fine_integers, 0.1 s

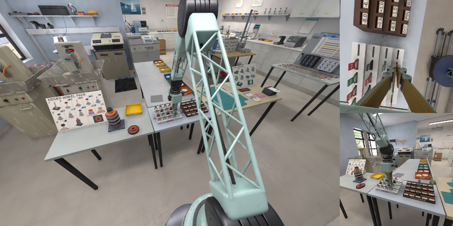R 821 -131 71, 0 0 -100, -100 0 0, 2. Camera 60 182 786, 72 -25 -65, -33 -94 0
82065,-13148,7066,22166,-22230,-10,234

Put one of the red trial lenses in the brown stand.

82071,-13159,7071,22177,-22247,-11,2
